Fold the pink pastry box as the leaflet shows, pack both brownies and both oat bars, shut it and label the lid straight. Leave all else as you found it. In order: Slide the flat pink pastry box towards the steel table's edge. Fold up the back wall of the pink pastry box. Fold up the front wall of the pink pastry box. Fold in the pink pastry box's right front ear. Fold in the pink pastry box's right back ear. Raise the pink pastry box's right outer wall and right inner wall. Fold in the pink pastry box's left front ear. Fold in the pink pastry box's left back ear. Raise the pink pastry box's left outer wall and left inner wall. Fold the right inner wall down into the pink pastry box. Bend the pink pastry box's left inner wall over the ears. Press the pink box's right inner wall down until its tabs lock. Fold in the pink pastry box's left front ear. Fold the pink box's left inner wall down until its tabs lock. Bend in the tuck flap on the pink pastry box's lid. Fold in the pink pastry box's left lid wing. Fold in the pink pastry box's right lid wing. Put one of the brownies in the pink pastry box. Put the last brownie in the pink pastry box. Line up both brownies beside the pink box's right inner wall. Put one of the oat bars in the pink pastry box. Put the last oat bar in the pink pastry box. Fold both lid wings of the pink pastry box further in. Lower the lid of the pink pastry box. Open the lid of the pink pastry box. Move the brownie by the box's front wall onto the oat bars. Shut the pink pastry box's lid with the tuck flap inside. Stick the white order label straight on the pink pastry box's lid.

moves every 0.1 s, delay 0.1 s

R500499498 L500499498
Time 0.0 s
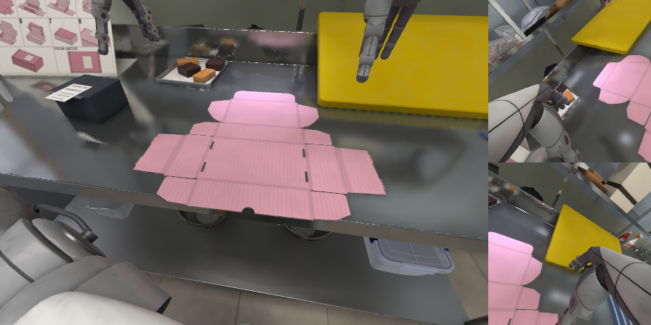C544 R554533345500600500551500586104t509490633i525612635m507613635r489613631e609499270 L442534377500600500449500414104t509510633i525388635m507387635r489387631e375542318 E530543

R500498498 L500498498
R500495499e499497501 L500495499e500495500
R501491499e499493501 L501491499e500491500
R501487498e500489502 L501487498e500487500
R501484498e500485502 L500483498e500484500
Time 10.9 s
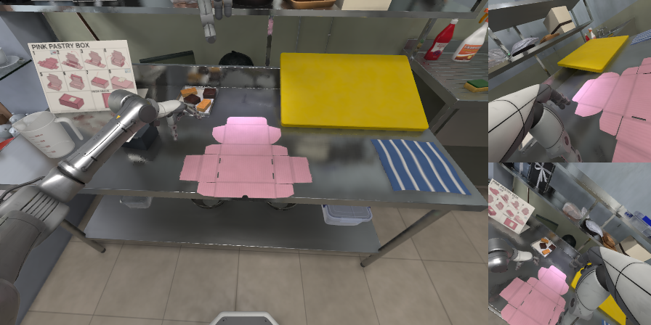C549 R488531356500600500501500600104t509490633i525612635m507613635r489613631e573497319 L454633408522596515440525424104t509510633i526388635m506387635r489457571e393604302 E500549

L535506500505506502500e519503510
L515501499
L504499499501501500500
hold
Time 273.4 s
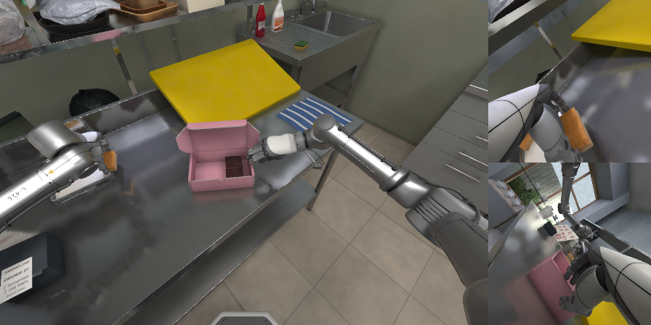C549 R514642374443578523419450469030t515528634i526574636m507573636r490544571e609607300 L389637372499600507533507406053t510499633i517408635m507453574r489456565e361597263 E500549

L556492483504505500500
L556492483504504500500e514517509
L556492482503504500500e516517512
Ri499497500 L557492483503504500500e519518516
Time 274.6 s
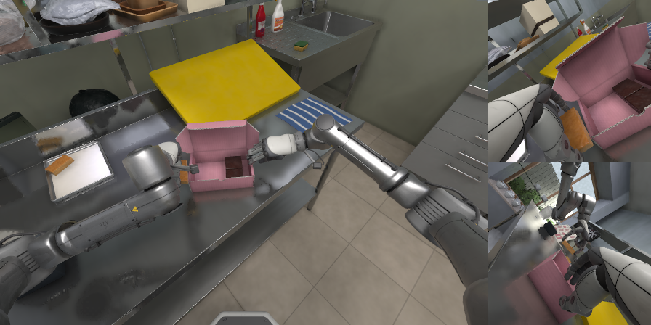C549 R514642374443579523419450468030t515528634i525574636m507573636r490544571e608607300 L455631356498599517516517403053t510499633i517408635m507453574r489456565e388618282 E500549

L539505524495503500500
Ri500496499 L537505526495503499500e533495532
L534504524495503499500
L521502515
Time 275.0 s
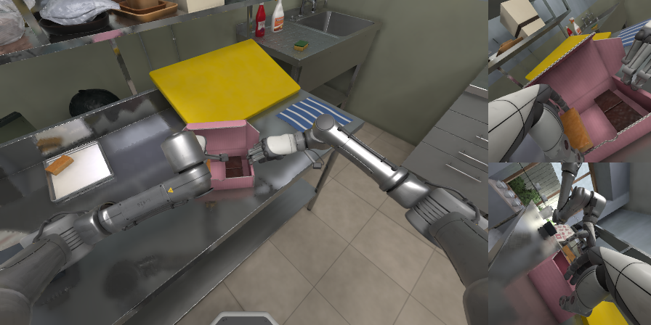C549 R514642374443578523419450469030t515528634i526574635m507573636r490544571e608607300 L471633364499600510511510401053t510499633i517408635m507453574r489456565e403619295 E500549

L508500506
Ri500495499
hold
hold
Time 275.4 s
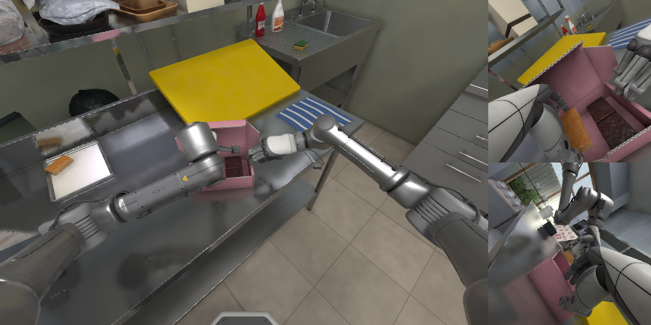C549 R514642374443578524419450469030t515528634i526574635m507573636r490544571e608607300 L477633368499600507510507401053t510499633i517408635m507453574r489456565e408618299 E500549

Ri500495500
L499500499
hold
hold
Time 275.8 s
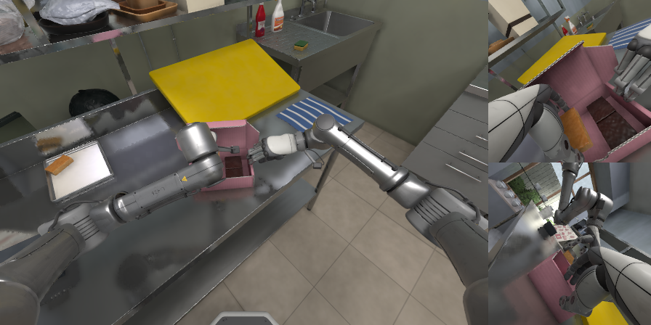C549 R514642374443578524419450469030t515528634i526574636m507573636r490544571e608607300 L477634368499600507510507401053t510499633i517408635m507453574r489456565e407618299 E500549

hold
Ri500495499 L500509507496500500500
L501519513493500499500
L502525511494500499500
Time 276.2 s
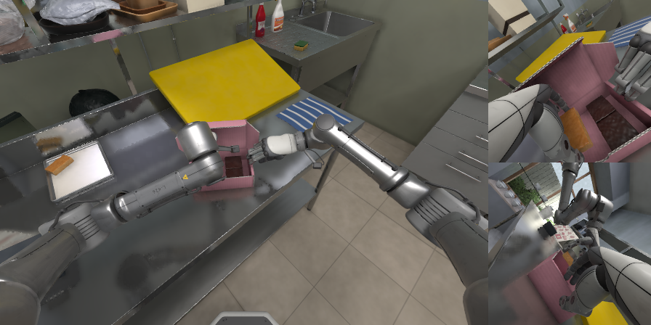C549 R514642374443578524419450469030t515528634i526574636m507573636r490544571e609607300 L477636370499600504510504401053t510499633i517408635m507453574r489456565e408618300 E500549

Ri500495499 L502527504
L501527500
L502525500
L503520500e502504496
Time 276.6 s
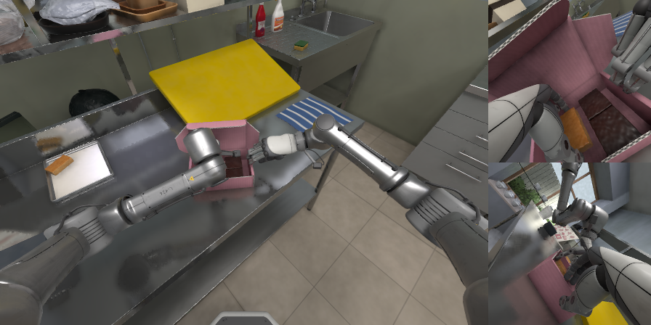C549 R514642374443578524419450469030t515528634i526574636m507573636r490544571e608607300 L478647372500600500510500400053t510499633i517408635m507453574r489456565e410620298 E500549

L504515500
Ri500495499 L506509500
L507505500
hold
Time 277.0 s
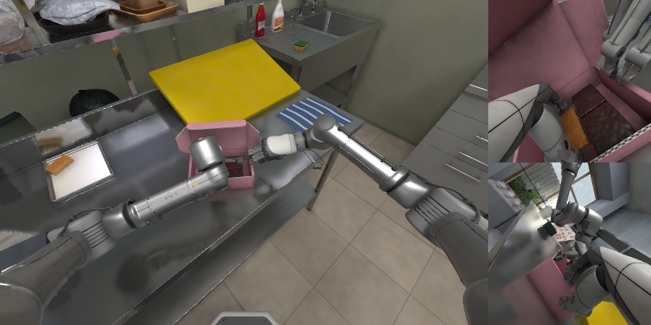C549 R514642374443578524419450469029t515528634i526573635m507573636r490544571e609607300 L480653372500600500510500400053t510499633i517408635m507453574r489456565e412622297 E500549

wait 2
L500501498t500498500i500502500
Lt500499500i500499500
L501501498t500501500
Ri500496499 L501498498
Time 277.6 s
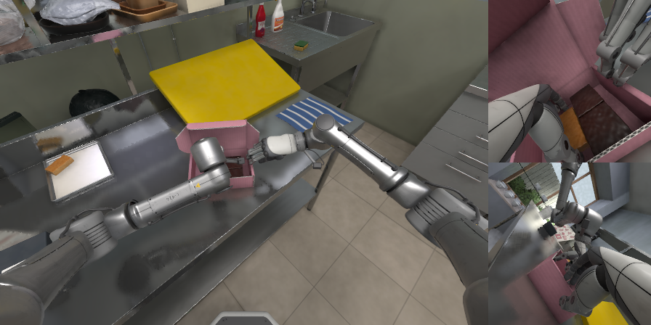C549 R514642374443578524419450469029t515528634i526573635m507573636r490544571e608607300 L480654372500600500510500400053t510499633i516406635m507453574r489456565e412622297 E500549

L500486498t500502500i501500500
L499472499t500502500
L499461498t499505500i500496500
L498460495t500502500i500494500m500500502r500500502e498487513
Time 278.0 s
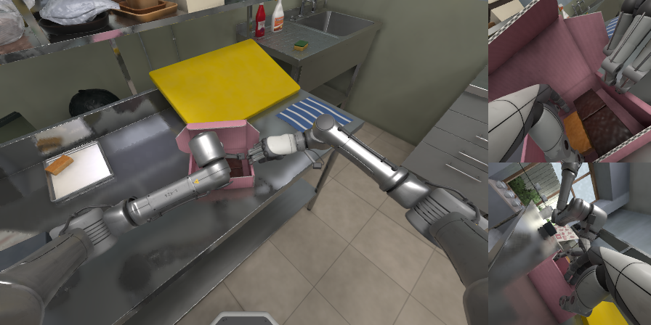C549 R514642374443578523419450469029t515528634i526574635m507573636r490544571e608607300 L480646372500600500510500400056t510502633i517406635m507453574r489456565e412621298 E500549

L486467486503500501500t500499500i499494500m500500504r500501504e485491502
L472476477506500501500t501497500m500500505r500501504
L460484469507500501500t501497500r500501503
L455488468508500501500t500497500m500500502r500500502
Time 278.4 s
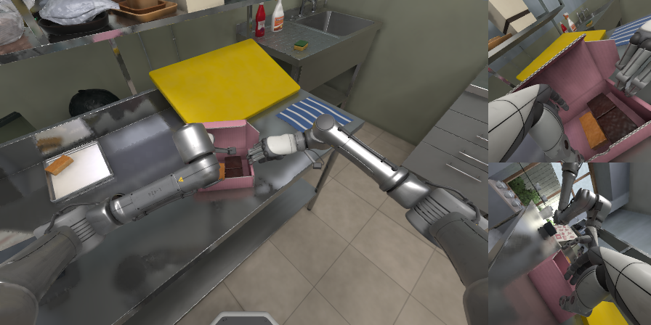C549 R514642374442578523419450469030t515528634i526574635m507573636r490544571e608607300 L473634365500600506510506401059t510502633i516399635m507453578r489457569e406618298 E500549

L453492471507500502500
L452495477506501502500m500500501e454491463
Ri500496500 L450497488503503503500e453482467
L448499499501505504500e455476471
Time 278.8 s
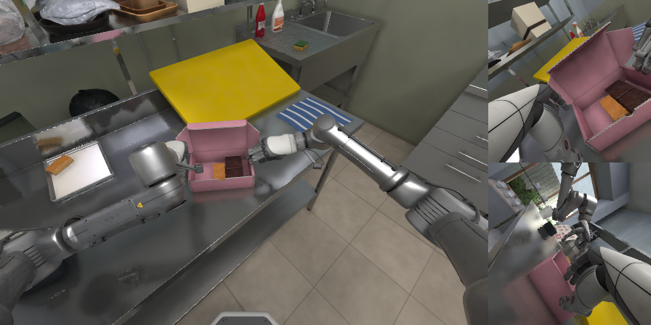C549 R514642374443578524419450468029t515528634i526573635m507573636r490544571e608607300 L451631356497599516507516402057t510500633i516399635m507453580r489456571e383615280 E500549

L447501506499505505500e459473474
L446503510499505505500e463470476
L445503511498505505500
L444504511498506505500
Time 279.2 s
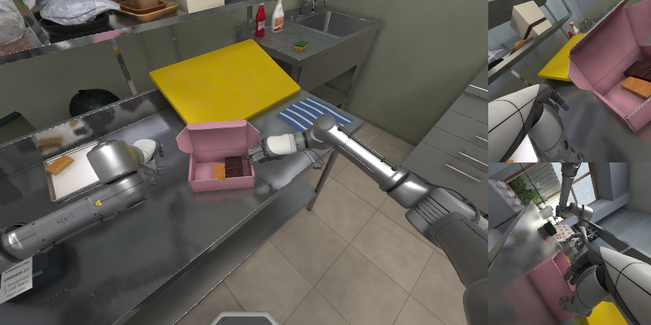C549 R514642374443578523419450468029t515528634i526573635m507573636r490544571e609607300 L429632360491599515499515401057t510500633i516399635m507453580r489456571e367603269 E500549

L444504512499506505500
L444504512499505505500
L445504512499505504500
Ri500497500 L445504512499505504500
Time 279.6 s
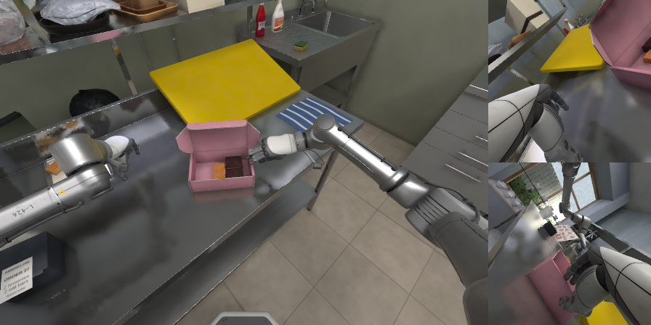C549 R514642374443578523419450468029t515528634i526573635m507573636r490544571e609607300 L406634365486598513490512401057t510500633i516399635m507453580r489456571e357591261 E500549

L445504511499505505500e487472491
L446504511499505505500e489473495
L446504512499505505500
L446505512499505505500
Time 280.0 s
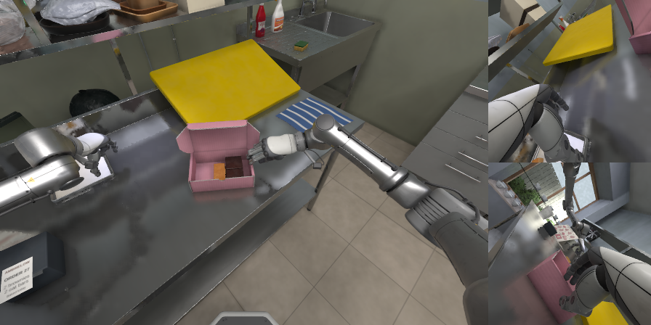C549 R514642374443578523419450468029t515528634i526573636m507573636r490544571e609607300 L385636369482598512482509402057t510500633i516399635m507453580r489456571e353582258 E500549

Ri500497499 L446504512499505505500
L446504511499505505500
L446503511499505505500
L446504511499505505500
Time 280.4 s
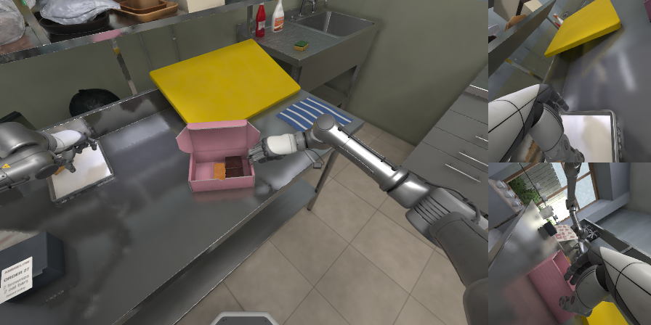C549 R514642374443579523419450468029t515528634i525574635m507573636r490544571e609607300 L362638375476596512475506403057t510500633i516399635m507453580r489456571e351574259 E500549

L446503512499505505500
L446504512499505505500
L446503512499506505500
L450503510499505505500
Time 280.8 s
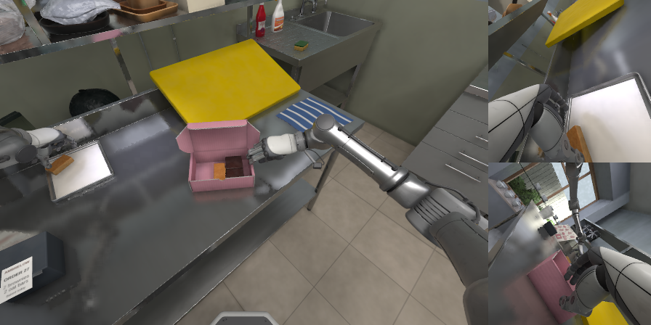C549 R514642374443579524419450468029t515528634i525574635m507573636r490544571e609607300 L336641381471595513466502406057t510500633i516399635m507453580r489456571e353569267 E500549

L469501506499503503500
hold
Ri500497500
L502499498
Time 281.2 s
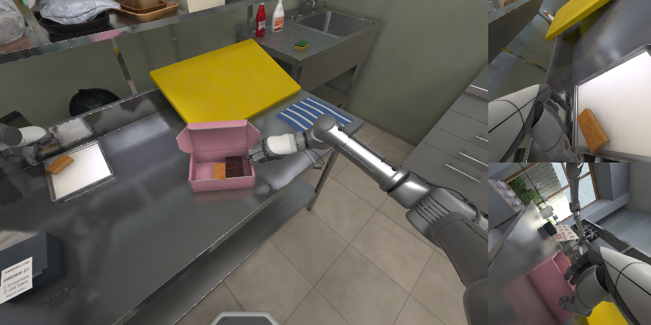C549 R514642374443579523419450468030t515528634i525574635m507573636r490544571e609607300 L328641382469594513463501407057t510500633i516399635m507453580r489456571e355570271 E500549

L502501499
L504509499500498501500
L506517498500496501500
L507521498
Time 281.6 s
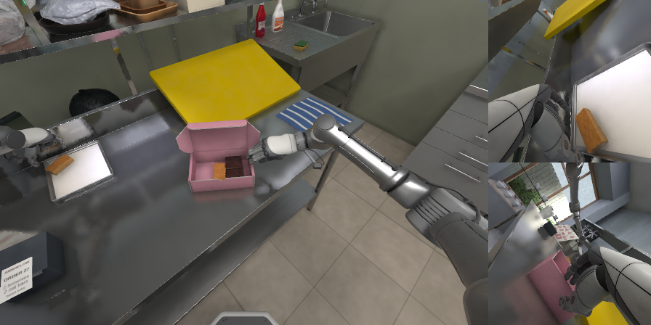C549 R514642374443579523419450468030t515528634i525574635m507573636r490544571e609607300 L329645382468594512466500406057t510500633i516399635m507453580r489456571e355572271 E500549

L505518498500498500500
L503515499
L502512499
L501507499
